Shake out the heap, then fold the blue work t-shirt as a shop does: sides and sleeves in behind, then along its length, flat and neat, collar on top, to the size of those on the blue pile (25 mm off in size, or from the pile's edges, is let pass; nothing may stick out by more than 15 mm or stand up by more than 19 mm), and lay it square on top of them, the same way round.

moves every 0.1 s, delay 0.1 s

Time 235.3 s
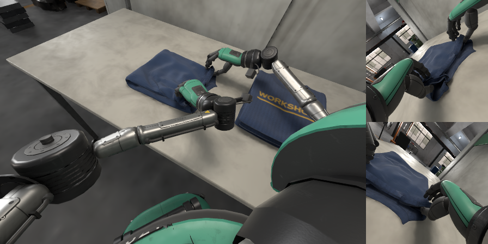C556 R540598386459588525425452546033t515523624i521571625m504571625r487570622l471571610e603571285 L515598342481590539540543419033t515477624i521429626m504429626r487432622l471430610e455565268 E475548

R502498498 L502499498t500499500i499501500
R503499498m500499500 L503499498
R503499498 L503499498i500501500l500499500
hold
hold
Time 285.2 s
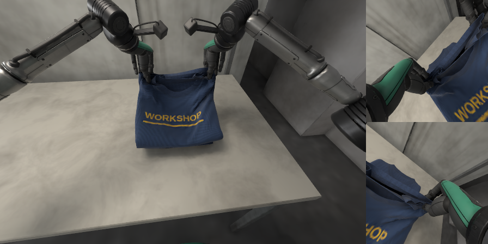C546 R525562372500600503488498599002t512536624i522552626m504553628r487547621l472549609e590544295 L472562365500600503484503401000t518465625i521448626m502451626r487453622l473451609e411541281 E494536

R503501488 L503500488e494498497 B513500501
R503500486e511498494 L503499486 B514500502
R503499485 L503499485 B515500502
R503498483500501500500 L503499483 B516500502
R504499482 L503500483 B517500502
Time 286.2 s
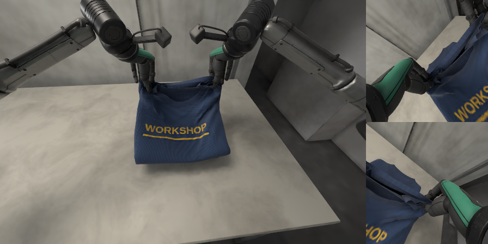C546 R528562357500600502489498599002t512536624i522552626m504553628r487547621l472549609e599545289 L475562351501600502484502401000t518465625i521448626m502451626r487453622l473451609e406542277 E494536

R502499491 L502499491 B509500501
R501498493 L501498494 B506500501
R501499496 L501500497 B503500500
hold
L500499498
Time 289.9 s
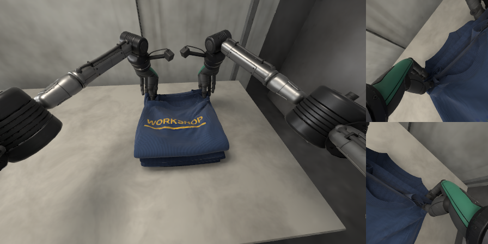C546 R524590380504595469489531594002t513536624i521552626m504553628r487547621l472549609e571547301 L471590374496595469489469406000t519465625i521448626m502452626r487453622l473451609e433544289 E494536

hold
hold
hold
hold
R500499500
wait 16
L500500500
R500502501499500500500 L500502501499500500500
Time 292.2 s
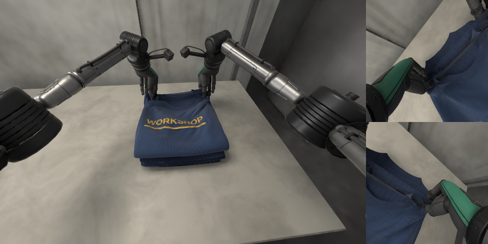C546 R524589380504595469489531594002t513536624i521552626m504553628r487547621l472549609e571547301 L471589374496595469489469406000t518465625i521448626m502452626r487453622l473451609e433544289 E494536

R500504503497500500500 L500504502498500500500
R500506504497500500500 L500505503497500501500
R499505504497500500500 L500506504497500501500
R500506503497500500500 L499506504497500501500
R499505503497500499500t507539480 L499506503497500500500
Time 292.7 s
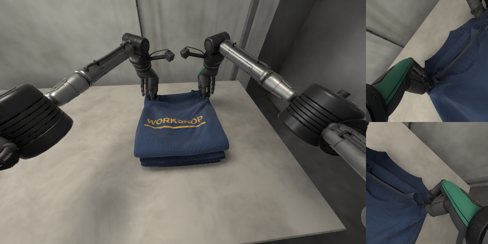C546 R524592381504594465489535593002t513536624i521551626m504553628r487547621l472549609e567547302 L471592375496594465490465407000t519465625i521448626m502452626r487453622l473451609e438543290 E494536

R500504502
hold
hold
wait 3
R500500502t507538481 L500501502t502460480m503511494
R500500503t505527488i498486494m500492494r500506501l499505501 L500501503t500471487i498514493m502503496r500494501l498495501
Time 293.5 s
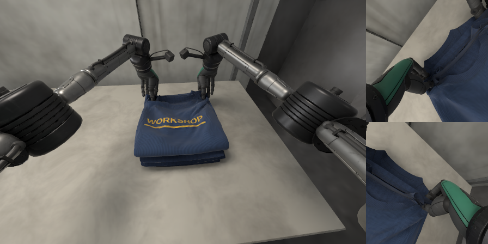C546 R524593382504593463490537592002t513536625i522551626m504553628r487547621l472549609e564546302 L471593376496593463490463408000t519465625i521448626m502452626r487453622l473451609e443542291 E494536

R499500505t503504497i499505499m500509499r500513501l498513501 L500501504t498494497i500496499m501488500r500487501l498485502
R499500505t502487500i500518499m500515498r500522501l500521500 L499501505t497512500i500484500m501480500r499478501l500479501
R500500505t503484501i500519500m501513499r500515500l500518500 L499501505t496517500i501483500m501480500r500484500
R500500504t501483501i500517499m501512499r501508499l502511499 L500500504t496518500i500484498m501486499r501492499l501492499
R500500503t500493500i500507499r501506499l501506499 L500499502t498508500i500490499m501494500r501494499l501494499
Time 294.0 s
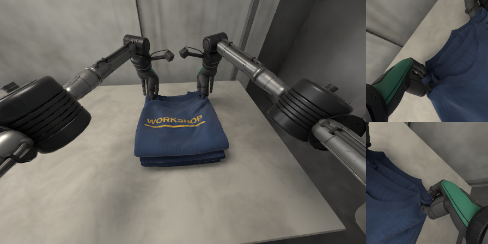C546 R524593383504593463490537592024t515527624i521566626m504566626r487566622l471569610e561545302 L471593377496593463489463408023t516472624i521435626m503433626r487433623l472431610e449539291 E494536

R499499503t500499500i500501500m500503500l501503499 Lt500501500i500493499e519491499
Rr500504500
R499499501 Lm500501500
Li500501501
Lt500496500i500499501r500504500l500504500
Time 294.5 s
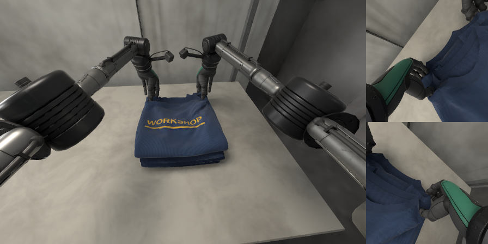C546 R523594385504593463490537592036t515521625i521573626m504572626r488572621l472575609e557544303 L470594378496593463489463408038t515479624i521425624m504427626r488427622l473425609e455537291 E494536

Lt501491499i500502500m500502499
Lt501488498i500504500m500504499
Lt501492499i500503500r500502500l500502500
L500500500t500498500r500502500l500502500
Lm500502500r500503500l500503500
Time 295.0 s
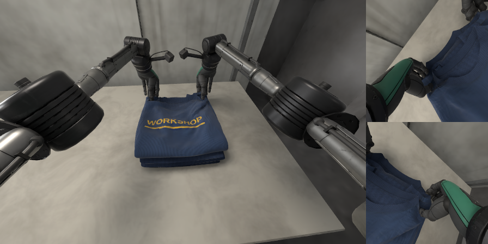C546 R523594385504593463490537592036t515521625i521572626m504572626r488572621l472575609e558544303 L470594378496593463489463408023t516468623i521429625m504431625r488431622l473429609e454537291 E494536

L500500499t499502500r500503500l500503500
Lt499502500l500503500
hold
Lt500502501r500501500
hold
hold
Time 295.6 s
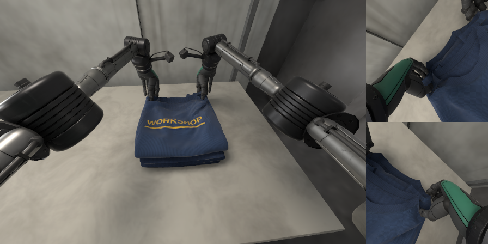C546 R523594385504593463490537592036t515521625i521572626m504572626r488572621l472575609e558544303 L470594378496593463489463408025t515471624i521430625m504433625r488436622l473434609e454538291 E494536

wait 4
Lt500501500
hold
hold
R500499502502500501500 L499499503502500500500
R500498505506500501500 L499498506506500500500
R500498507509500501500 L499498508509499500500
R499498507510500501500 L498498507510499499500
R499498507510500501500 L499497508510499498500
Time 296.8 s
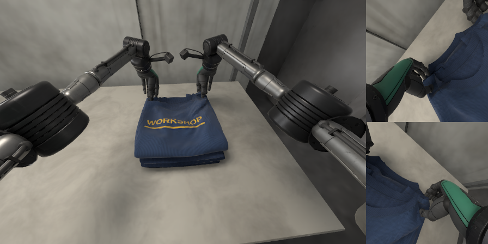C546 R523593388503596471489529595036t515521625i521572626m504572626r488572621l472575609e561545302 L470593381496596471490471405026t515472624i521429625m504433625r488436622l473434609e446542291 E494536

R500498507510501502500 L499498509510499499500t500505500m500496500r500493500l500493500
R499498507508500502500 L500498508509499499500t500506500i500499500m500495500r500492500l500492500
R499497507507500501500 L499498508507499499500
R499497507507500500500 L499497507506499499500
R500498507507500501500 L499498507506499499500
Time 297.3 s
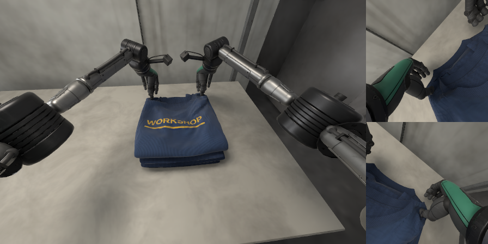C546 R523592392501599486489514598036t515521625i521572626m504572626r488572621l472575609e567548301 L470593386498599486491485401034t515478624i521429625m504428625r488428622l473426609e437546289 E494536

R500498507506500501500 L499498507506499499500
R499498507506500501500 L499498507506499500500
R498498507506500500500 L498498507507499500500
R499498507506500501500 L499498507507499499500
R500495506505500501500 L499495505505499499500
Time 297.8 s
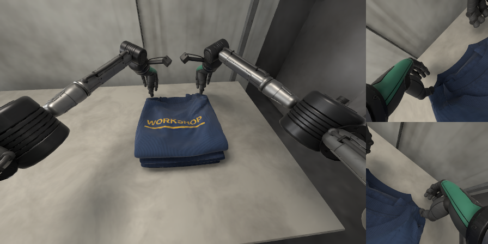C546 R522591396500600496489504599036t515521625i521572626m504572626r488572621l472575609e569550301 L469592390499600497493497400035t515478624i521428625m504428625r488428622l473426609e435548289 E494536

R500490503504500500500 L500490503503498500500
R500487501503500500500 L500487502502498500500
R500486500 L500486501502498500500
R500486501501500500500 L500486501502499500500
R500486501502500500500 L500486500502498500500
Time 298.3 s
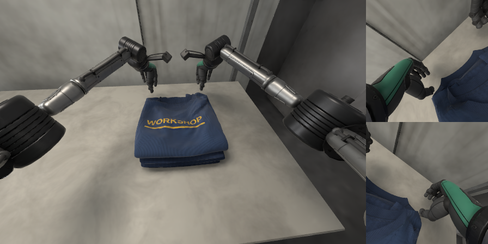C546 R522587398499600502489498599036t515521625i521572626m504572626r488572621l472575609e570549301 L469587392500600502496502400035t515478624i521428625m504428625r488428622l473426609e433547289 E494536

R501483497501500500500 L499483496
R504479490 L498479490499498500500
R506475485499500500500e516491498 L498475485e484491498
R507474484498500500500 L497474483498498500500
R507474484 L497474482
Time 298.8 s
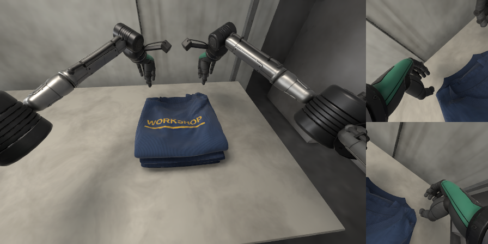C546 R524577394500600502489498599036t515521625i521572626m504572626r488572621l472575609e575547300 L468577388499600502499502400035t515478624i521428625m504428625r488428622l473426609e429545288 E494536

R506475484498500500500 L497475483498499500500
R505481488498500500500 L498481487498499500500
R503490494 L499490494
hold
hold
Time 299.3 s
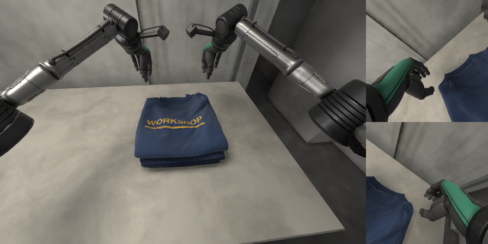C545 R526568388499600500489500599036t515521625i521572626m504572626r488572621l472575609e580543299 L467568382500600500501500400035t515478624i521428625m504428625r488428622l473426609e423542287 E494536

hold
R498506491498499499500 L503506490498501500500
R497512482495498499500 L506512480495501500500
R496517477494497499500 L507517475494501500500
R496517478494497499500 L507516476494501500500
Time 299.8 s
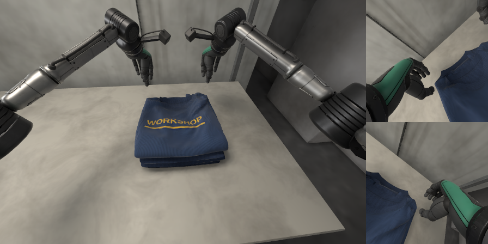C546 R525571384501600496487504599036t515521625i521572626m504572626r488572621l472575609e581545299 L469572377500600496500496400035t515478624i521428625m504428625r488428622l473426609e422543286 E494536

R495518478493496499500 L508517476493501500500
R496517478493497499500 L507517476493501500500
R496517478494497499500 L507517476493502500500
R496516478494497499500 L507516477494502500500e493506496
R497515485e505503497 L505515484496501500500
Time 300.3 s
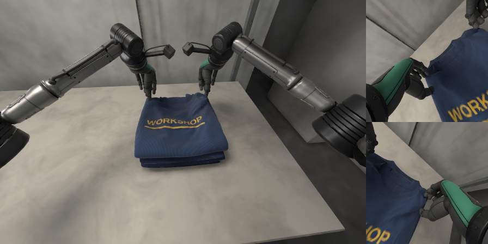C546 R523580373503599486482515597036t515521625i521572626m504572626r488572621l472575609e584549297 L472580365499599485497485401035t515478624i521428625m504428625r488428622l473426609e418549284 E494536

R499512493498499500500 L502513492
R500511498 L501511497
R500512498 L500512498
R500512498 L500512499
R500511498 L500511499
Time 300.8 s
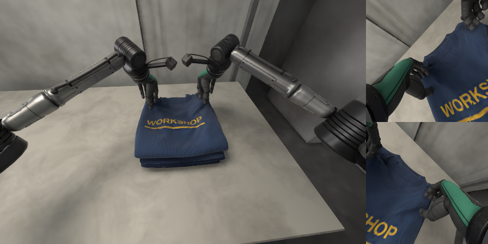C546 R523587369503598483481518597036t515521625i521572626m504572626r488572621l472575609e586551295 L473587361499598483497483402035t515478624i521428625m504428625r488428622l473426609e417551282 E494536

R500511498 L500511498
R501511498 L500511498
R500507499 L500507498
R500503500
R500500500 L500500500
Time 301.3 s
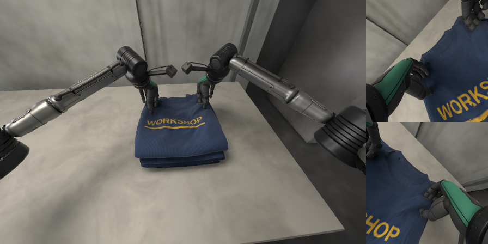C546 R523592369503598483481517597036t515521625i521572626m504572626r488572621l472575609e587554294 L473592361499599483497483402035t515478624i521429625m504428625r488428622l473426609e416554281 E494536

hold
Li500499501m500500501
hold
hold
Rm500500499
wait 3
R500501501m500500501 L500501501
R500502503 L499501503i500500499
R500502504 L499501504
R500501504 L499501504
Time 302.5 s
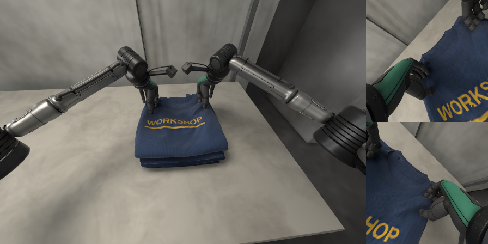C545 R523592369503598483481517597036t515521625i521572626m504572625r488572621l472575609e586554295 L473592361499599483497483402035t515478624i521428626m504428626r488428622l473426609e417554282 E494536

R499500504m500501500 L499501504
R499500505 L499500505
R500500505i501500500 L499500505
R500500505 L499500505
R500500504 L499501504i500499501m500498500r500499500
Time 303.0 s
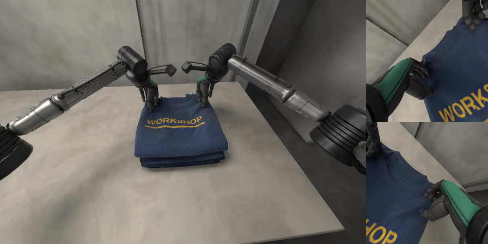C545 R523592372503598483481518597036t515521625i521572626m504572625r488572621l472575609e585554295 L473592363499598483497483402035t515478624i521428625m504429625r488428621l473426609e418553282 E494536

R500500504 L499500504500499500500
R500501504 L499501504
R500501504 L499500505m500499500
Ri500501500
R500500501m500501500
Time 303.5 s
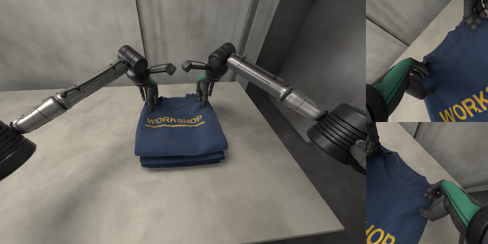C545 R523592374503598483481517597035t515521625i522571626m504572625r488572621l472575609e583553296 L472592366499598483498483402035t515478624i521428626m504428625r488428621l473426609e419553283 E494536

hold
Ri499502500
hold
Lr499499501
hold
R500501500
Li500500499r500499500
Lm499499500
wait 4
Li500500501m501500501
Ri501501500
Lr501499499
hold
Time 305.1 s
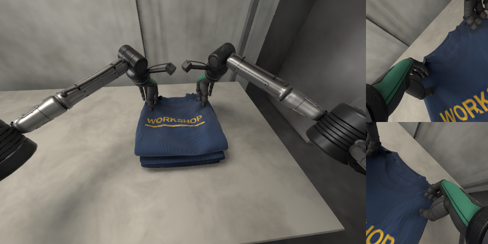C545 R523593374503598483481517597036t515521625i521572625m504572625r488572621l472575609e583553296 L472592366499599483498483402036t515478624i521428626m504428626r487427622l473426609e419553283 E494536

hold
hold
Rm499501500
Lr499500501
Lm500499500
Ri499500500
hold
hold
Rm501500501 Lm500500499
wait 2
R501500502 L499500502
R501500504 L499501504
R500500506i501501501m500501500 L499500505m500500501
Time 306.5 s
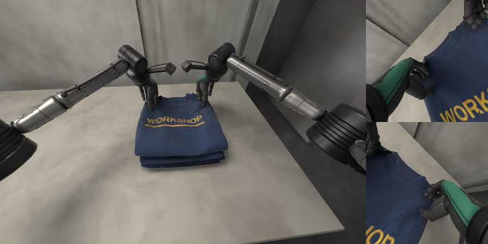C545 R523593374503598483481517597036t515521625i521572625m504572626r488572621l472575609e583553296 L472592366499598483498483402035t515478624i521428626m504428624r487427622l473426609e420553283 E494536

R500500506 L499500505i500500499
R500500505 L499500505500501499500
R500500505m500501500 L499500505
R499498506 L499499506
R499496507i500502500 L499496507r501500500
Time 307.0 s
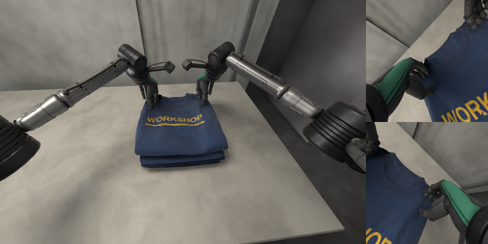C545 R523593377503598483481518597036t515521625i521571626m504572625r488572621l472575609e581553297 L472592368500598483497483402035t515478624i521428625m504429625r487428622l473426609e421553284 E494536

R499495507 L499495507
R499495506501500500500 L499494506i500500501
R499492505503500500500 L499492506502500500500r500499500
R499489505505500500500i499500499 L500489506504500500500
R499487506505500501500 L500488506506500500500r499500500
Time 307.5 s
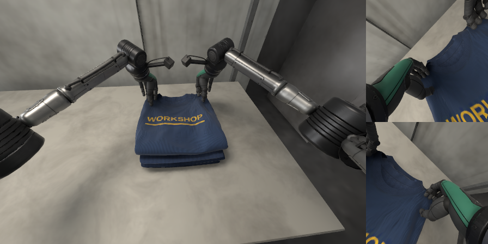C546 R523590380503599484481516597037t515521625i521573626m504572625r488572621l472575609e579551298 L471590372500599483497483401035t515478624i521428626m504428625r488428622l473426609e423551285 E494536

R499487506505500501500 L500488506506500500500
R499487506506500501500 L499488506506500500500
R499488505506500501500 L499489506506500500500
R499492503504500501500 L500492504
R500497501
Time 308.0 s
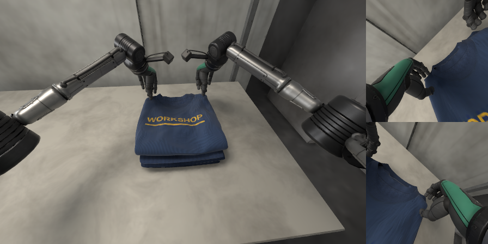C546 R522584383502600494480507598036t515521625i521572625m504572625r488572621l472575609e580550298 L471584375500600493497493400035t515478624i521428626m504428625r487428622l473426609e422550285 E494536

hold
hold
hold
R499503500501500501500 L500505503502498500500
R497507501503501501500 L500509506503497500500
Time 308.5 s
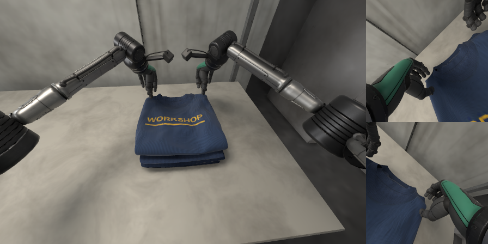C546 R522584383501600495480505598036t515521625i521572625m504572625r488572621l472575609e580550298 L471583376500600494497494400035t515478624i521428626m504428625r487428622l473426609e422550285 E494536

R496510501504501501500 L500513508504497500500
R496510501503501501500 L500512508504498500500
R497509501 L500511505503498500500
R499507500501501500500 L500508502
R500507500 L500508501
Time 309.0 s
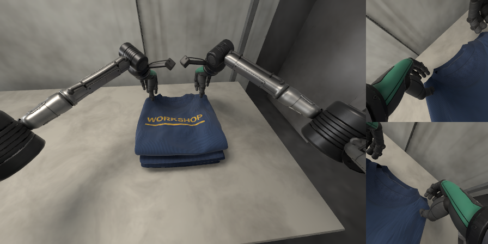C546 R520588384500600499482500598036t515521625i521573625m504572625r488572621l472575609e581553297 L471589379500600500501500400035t515478624i521428626m504428625r487428622l473426609e423552284 E494536

R500507499 L500508500
R500508500e501500500 L500508500e499500500
R500507500 L500508500
hold
R500501499
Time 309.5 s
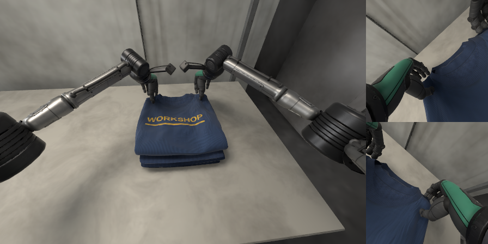C546 R520592384500600500482500598036t515521625i521573625m504572625r488572621l472575609e581554297 L471593380500600500501500400035t515478624i521428626m504428625r487428622l473426609e423553284 E494536

hold
hold
hold
R500500499t500506500i500497501m500495500r500495500l500495500 L500500498t500495500i500506500m500505500r500505500l500505500
R500500498 L500500497
R500500497t500505500i501496500m500495500r500495500l500495500 L500500497i500506500m500505500r500505500l500505500
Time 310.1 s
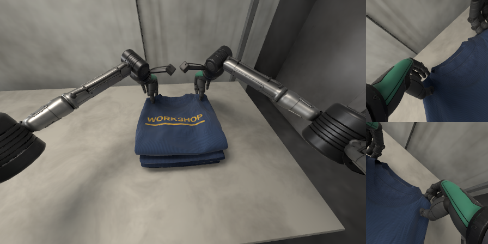C546 R520592384500600500482500598032t515524625i520571625m504570626r488570622l472572609e581554296 L471593379500600500501500400030t515476624i521431626m504431626r487430622l472428609e423553284 E494536

R500500497t500505500i501494500m500495500r500495500l500495500 L500500497t500496500i500507500m500505500r500505500l500505500
R501500497t500505500i500494500m500495500r500495500l500495500 L500500497t500496500i500506500m500505500r500505500l500505500
R501500497t500505500i500495500m500495500r500495500l500495500 L500500497t500496500i500507500m500505500r500505500l500505500
R501500497t500505500i500494500m500494500r500495500l500495500 L500500497t500496500i500507500m500506500r500505500l500506500
R500501497t499505500i500494500m500494500r500495500l500495500 L500500497t500496500i500507499m500506499r500505500l500506500
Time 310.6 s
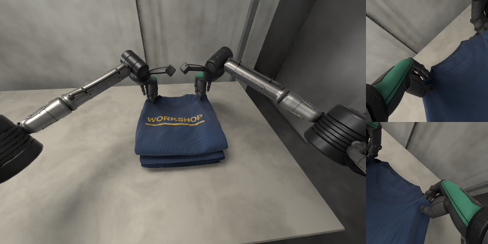C546 R521592383500600500482500598017t516531625i521564626m504562626r488562622l472564609e583554296 L471593378500600500501500400017t515471624i521440626m504438626r487438622l472436609e421554284 E494536

R501501497t499505500i500494500m500494500r500495500l500495500 L500500497t500496500i500508499m500506499r500505500l500506500
R501500497t500506500i500493500m500494500r500495500l500495500 L500500496t500495500i500507499m500506500r500505500l500506500
R501500497t500506500i500493500m500494500r500495500l500495500 L500500496t500495500i500506499r500506500l500506500
R500500496t500507499i500492499m500494499r500495500l500495500 L500500497t500495500i500505499m500505500r500506500l500506500
Rt500509499i500491498m500493499r500495500l501495500 Lt500494500i500504499m500506500r500506500l501506500
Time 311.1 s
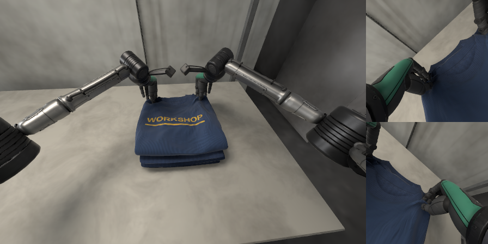C546 R521592381500600500482500598004t515536626i521556627m504554626r488554622l472556609e584555295 L471593376500600500501500400003t515465625i521450625m504446626r487446622l472446610e420554283 E494536

Rm500495499r500494500l501494500 Lt500493499m500506499r500506500
Rt501519493i498489496m500494497r500495500l500495500 Lt500495499i500501500m500504499
Rt503534485i497482492m501490494 Lt501482494i499509497m500506497
Rt505543476i497476488m501486492 Lt503468486i498517492m501510494
Rt505542477 Lt505459478i497522489m501513493
